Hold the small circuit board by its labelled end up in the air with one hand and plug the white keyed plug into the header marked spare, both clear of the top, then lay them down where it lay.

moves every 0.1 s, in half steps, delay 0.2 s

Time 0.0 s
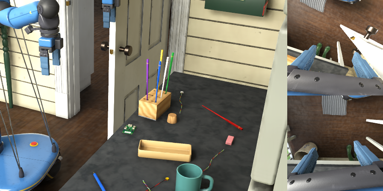C525 R422645614500600500519500598094e364607666 L469629719500600500519500598094e406594762

hold
B501498499
B505493497
B510487494
B514481490
B518475487
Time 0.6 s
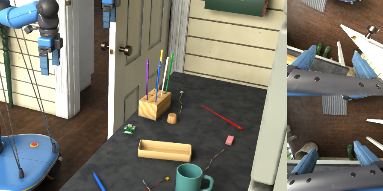C525 R422645612500600500520500598094e364607664 L470629717500600500519500598094e407594760

B522469485
B526464483
B528461481
B529459479
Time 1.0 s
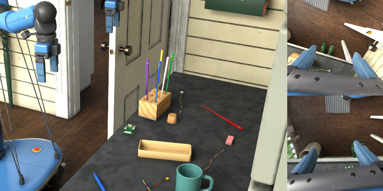C525 R423645595500600500524500597094e367607651 L475629697500600500524500597094e413594745

B531457478
B532456478
B531456479
B530457479
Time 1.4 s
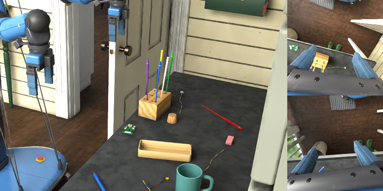C525 R422645567500600500530500595094e370607628 L481629666500600500530500595094e422594719

B529459480
B527462481
B524466483
B521471486
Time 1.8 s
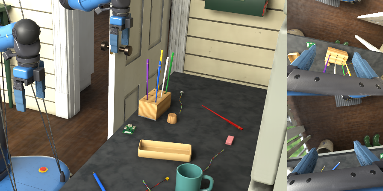C525 R420646540500600500536500593094e372607604 L485629635500600500536500593094e430594691

B517477489
L499498506 B512483491
B508489494
hold
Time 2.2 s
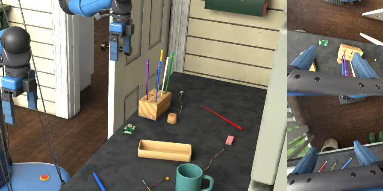C525 R417646523500600500540500592094e372607587 L486629614500600500540500592094e434594672

B503499500
B505498500
B510496499
B515494498
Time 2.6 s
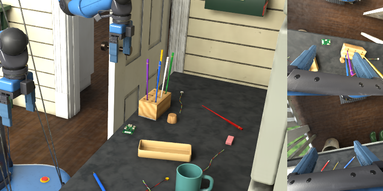C525 R417645520500600500541500591094e372607583 L487629612500600500540500591094e435594668

B520492498
B523491498
B525490498
B528489497
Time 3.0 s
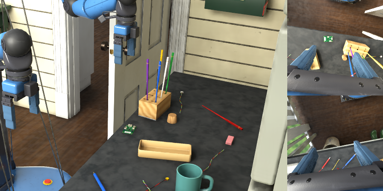C525 R423646513500600500541500591094e378607576 L493629604500600500541500591094e442594660

B530489497
B531488497
B532487497
B533487497
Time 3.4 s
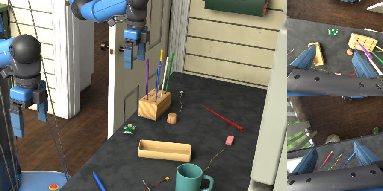C525 R430645504500600500542500591094e385607569 L501629595500600500542500591094e449594652

B533487497
B531488497
B529489498
B527490498
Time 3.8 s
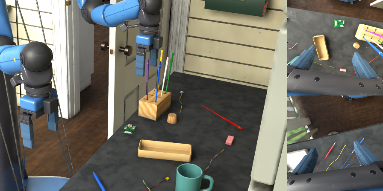C525 R440646492500600500543500590094e395607557 L512629581500600500543500590094e460594640

B524490498
B521491498
B518493498
B514495498
